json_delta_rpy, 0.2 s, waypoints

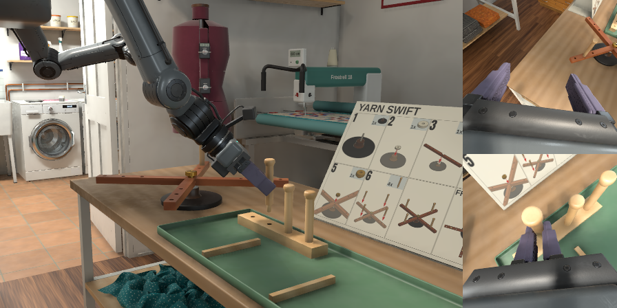R 364 -675 103, 63 -36 -69, -50 -87 0, 15. L 538 83 286, 40 -72 -56, -90 -43 -9, 94. Base. Camera -208 -1422 331, 54 83 -17, 84 -55 0

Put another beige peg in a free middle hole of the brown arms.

{"right": {"position": {"x": 17.4, "y": 34.2, "z": 14.0}, "rotation": {"roll": 0.0, "pitch": 0.0, "yaw": -0.1}, "grip": 0.00}, "left": {"position": {"x": 0.4, "y": 0.4, "z": 0.3}}}
